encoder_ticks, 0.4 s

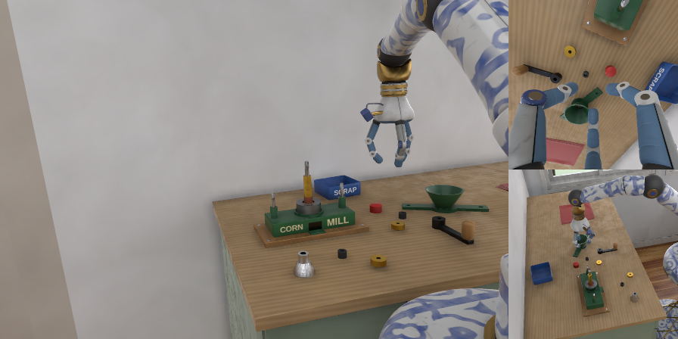R joints 7 44 -11 62 8 74 -8, 627 -128 150, 0 0 -100, 99 -17 0, 48, tips 0 -34 146, 26 15 146, -27 15 146. Torso joints 578. Base. Camera -213 364 369, 96 -17 -23, -19 -98 -8
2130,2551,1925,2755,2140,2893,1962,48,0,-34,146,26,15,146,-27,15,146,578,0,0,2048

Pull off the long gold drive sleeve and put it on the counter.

2054,2499,2009,2767,2078,2930,1751,31,0,-23,146,20,12,146,-20,12,147,578,0,0,2048
